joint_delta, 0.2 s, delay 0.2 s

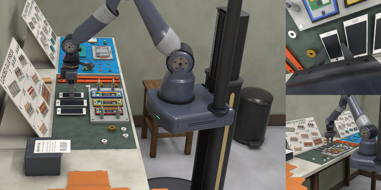R joints 24 44 91 0 46 -10, 469 -182 20, -1 0 -100, 24 97 0, 48. Torso joints 513. Base. Camera 894 1560 900, -36 -82 -44, -93 37 7

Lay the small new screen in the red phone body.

R499485500500515501490 B500500500
